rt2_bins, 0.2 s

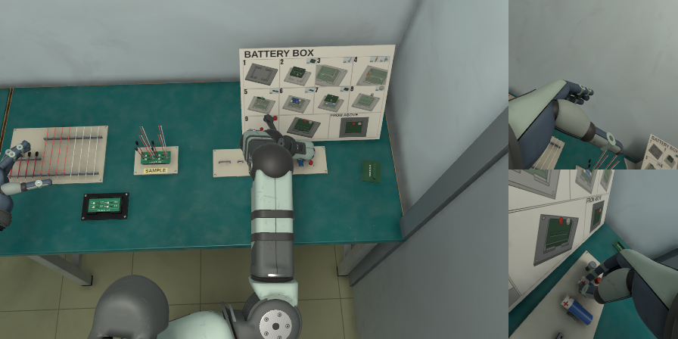R 514 -478 31, 17 -5 -98, -27 -96 0, 2, tips 13 29 105, 13 51 105, 6 37 59, -8 34 52. L 526 148 387, 29 -95 -9, -95 -28 -13, 81, tips 13 10 103, 18 -89 104, 3 -89 105, -11 -90 102. Base. Camera -4 -146 1279, 38 -14 -92, -33 -94 0

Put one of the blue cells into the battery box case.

0 120 137 143 128 123 154 255 128 128 128 128 128 128 128 128 128 128 128 127 128 128 128 128 128 128 0 128 128 128 128 128 128 128 128 128 128 128 128 128 128 128
